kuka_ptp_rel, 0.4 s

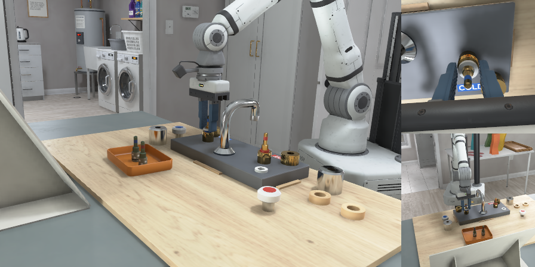R joints -13 19 106 0 54 -11, 535 115 884, -1 1 -100, 41 -91 -1, 29. Torso joints 359. Camera 765 1055 1117, -21 -94 -26, -98 21 3

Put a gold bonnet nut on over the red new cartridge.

PTP_REL {A1 0.00, A2 -0.07, A3 0.06, A4 0.00, A5 -0.02, A6 0.00}
GRIP(42.8)
